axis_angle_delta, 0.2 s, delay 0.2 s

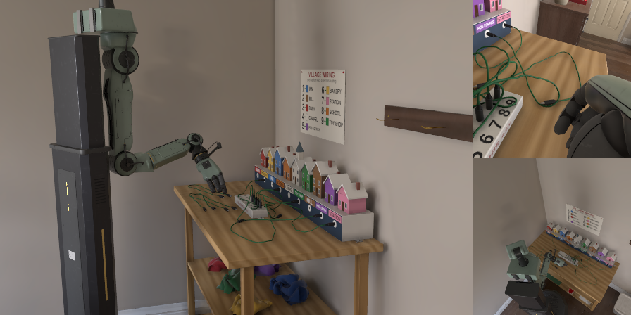R 421 -215 86, 33 -21 -92, -55 -84 -1, 23, tips 22 27 129, 22 86 130, 8 52 90, -13 48 80. Base. Camera -1096 -1793 613, 70 69 -17, 70 -71 -2

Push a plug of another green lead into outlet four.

position: -0.6 4.7 -4.4; rotation: -0.30 0.94 0.19 0.3; gripper: 2.3; thumb: 0.0 -0.1 0.0; index: 0.0 -0.1 0.1; middle: 0.0 0.0 -0.1; ring: 0.0 0.0 -0.1
base: 0.0 0.0 0.0
